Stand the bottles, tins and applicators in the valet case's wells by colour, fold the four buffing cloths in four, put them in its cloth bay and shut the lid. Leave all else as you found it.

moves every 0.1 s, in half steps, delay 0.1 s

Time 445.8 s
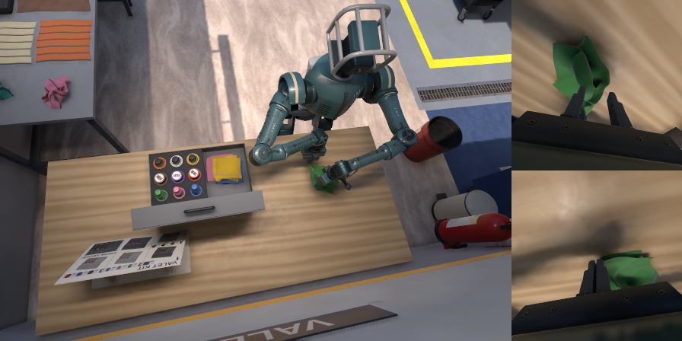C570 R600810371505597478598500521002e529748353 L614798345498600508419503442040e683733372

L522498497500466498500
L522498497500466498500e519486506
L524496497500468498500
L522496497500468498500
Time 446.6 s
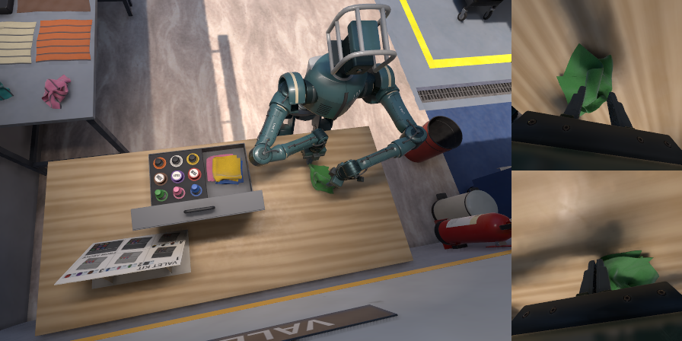C570 R600810371505597478598500521002e529748353 L623797344498600506456504410040e691730374

L522504501500466498500
L523504503500466498500
L521506504498468498500e519492508
L521508504498468498500e517488508
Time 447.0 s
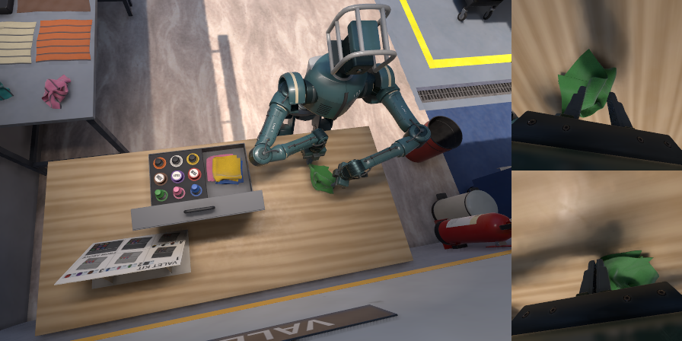C570 R600810371505597478598500521002e529748353 L628798344498600504479504402040e695729376

L521510506500468498500
L521508506500466500500
L523508503500466498500
L523510503500466498500
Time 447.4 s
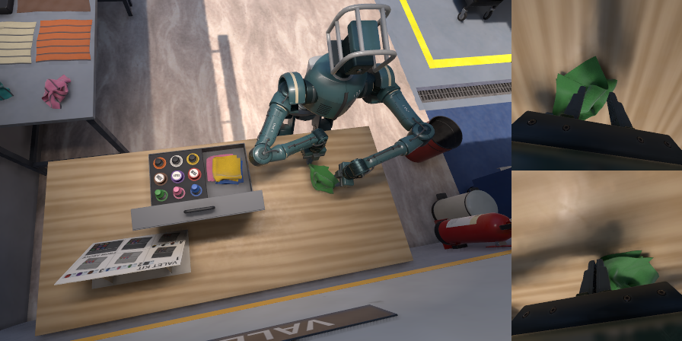C570 R600810371505597478598500521002e529748353 L632800345499600503504503400040e699728377

L521510504500468498500
L521510506500468498500
L523508505500466498500
L523508505500466498500
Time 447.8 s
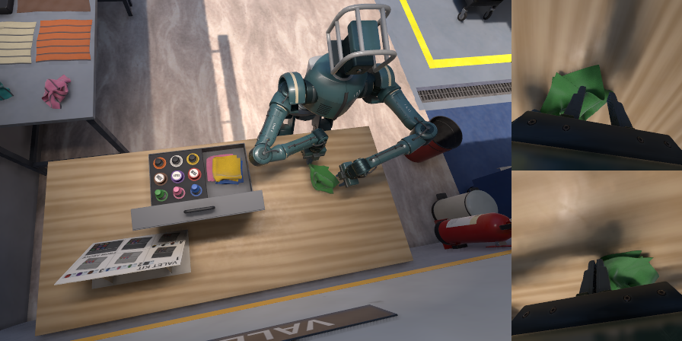C570 R600810371505597478598500521002e529748353 L637802346500600502528502404040e702728379

L523510503500468498500e515494508
L521510506500468498500e511492507
L519508504500472500500
L514506502500478500500
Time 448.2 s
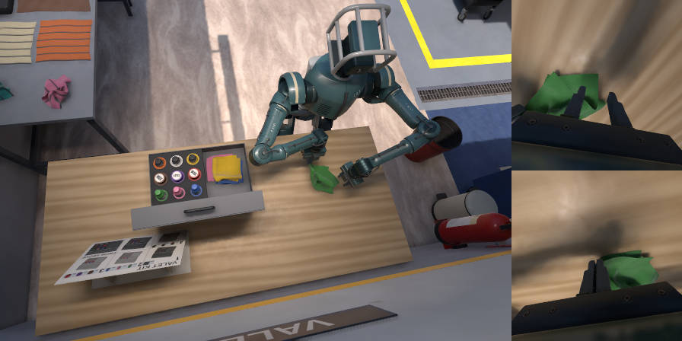C570 R600810371505597478598500521002e529748353 L641804347501600502550501413040e705727380

L508504501500488500500
hold
L500500502
L500500502500500498500
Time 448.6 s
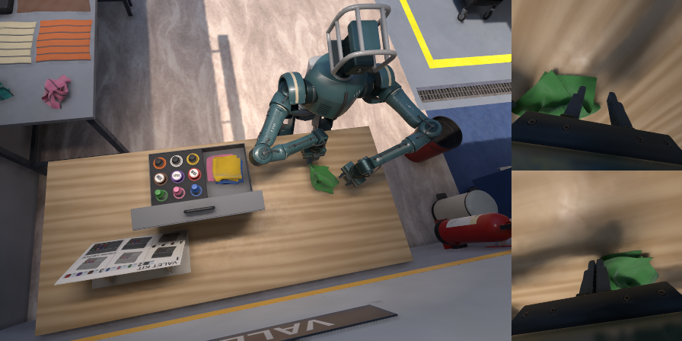C570 R600810371505597478598500521002e529748353 L643804348501600502556501417040e706727381

hold
L500500500500500500500
hold
R502500502 L498504500500498500496
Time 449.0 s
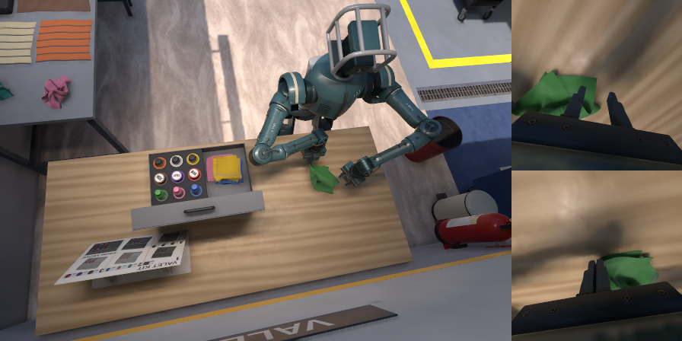C570 R600810371505597478598500521002e529748353 L643804348501600502557501418040e706727381

R504502502 L494510499
R506504503 L490520499500496500500
R511506505 L486528502500492500500
R515508508 L484532502500492500500
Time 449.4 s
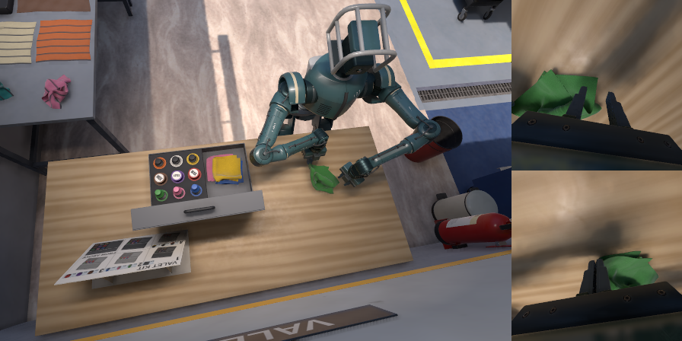C570 R601811371504597478598500521002e531749352 L642807348501600502559500419036e704729379

R515508508 L482534500500492502500
R517510508 L486536500500494502500
R521512510 L492538501500496500500
R524512511 L498536500e491512495
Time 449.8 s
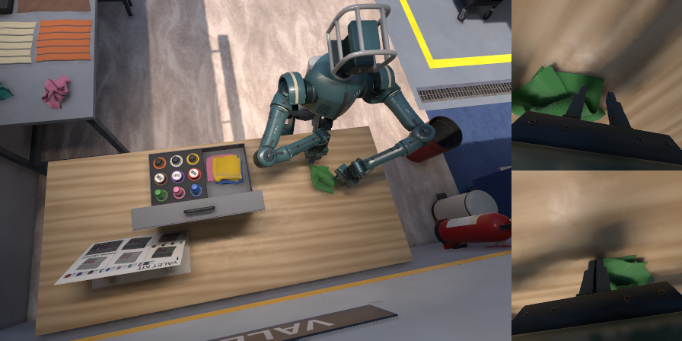C570 R604813373504597478598500521002e536751351 L638815348501600502563501422036e701734378

R522510512 L502528500
R517508508 L500520498
R513506507 L500514500
R506504503 L500510500
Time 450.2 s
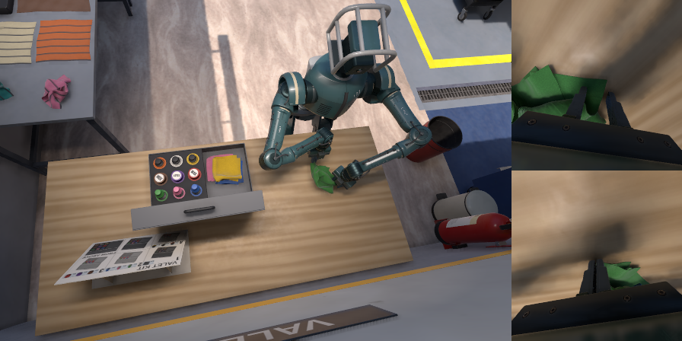C570 R609815375504597478598500521002e542753350 L638820348501600502563501422036e700735377

hold
R502502500
hold
R500500500
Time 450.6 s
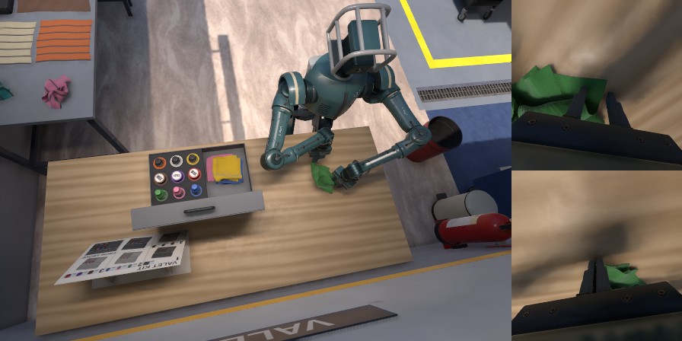C570 R609815376505597478598500521002e542754350 L638820348500600502563501422036e700736377

hold
L500510500500500498494
hold
L502510500
hold
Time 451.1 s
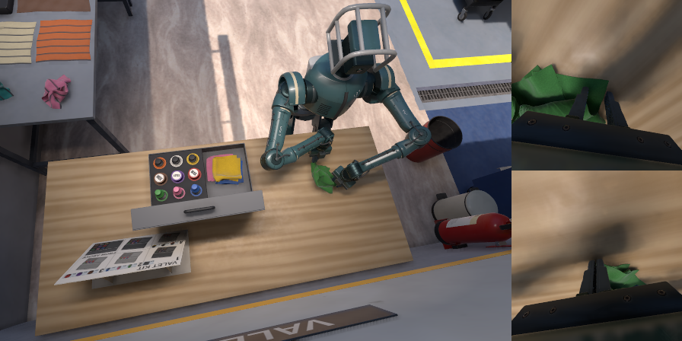C570 R609815376505597478598500521002e542754350 L638820348501600502563501422031e700736377

L504510500498500498493
hold
hold
L504510498500500498500
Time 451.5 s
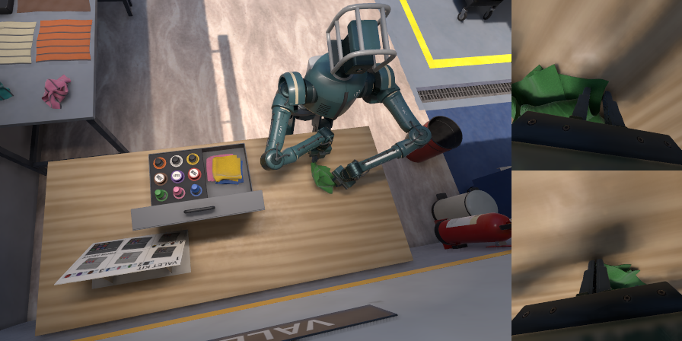C570 R609815376505597478598500521002e542754350 L638820348500600502563501422024e700736377

L504510498500500498493
hold
hold
hold
L506510499500500498495
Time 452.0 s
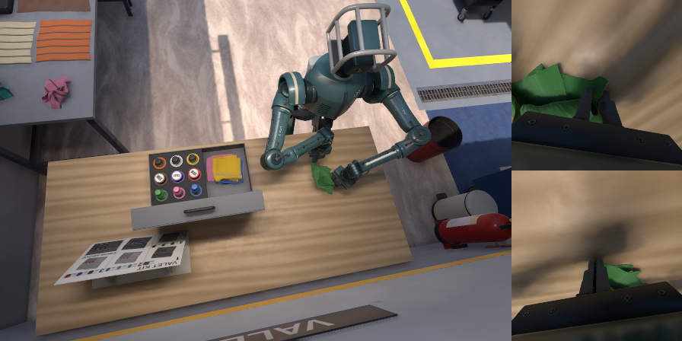C570 R609815376505597478598500521002e542754350 L638820348500600502563501422018e700736377

hold
hold
L504510500
L504510500500500498495
hold
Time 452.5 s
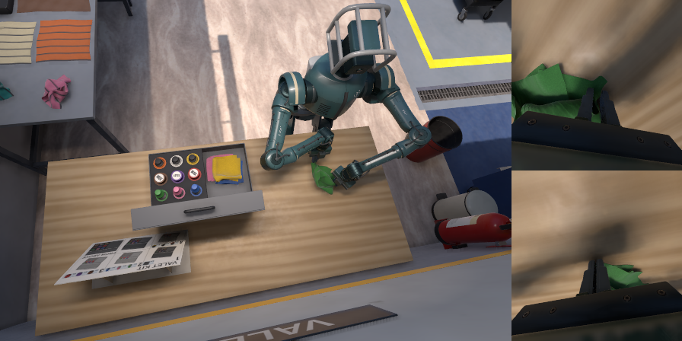C570 R609815376505597478598500521002e542754350 L638820348500600502563502422011e700736377

L504510500500500498497
hold
L504510500500500498497
hold
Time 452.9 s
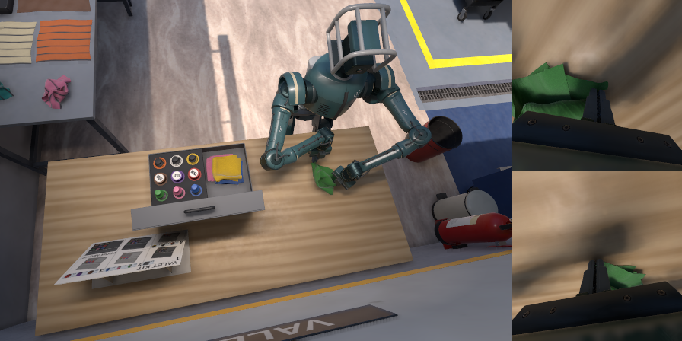C570 R609815376505597478598500521002e542754350 L638820348500600502563501422003e700736377

hold
L504510500500500498504
hold
hold
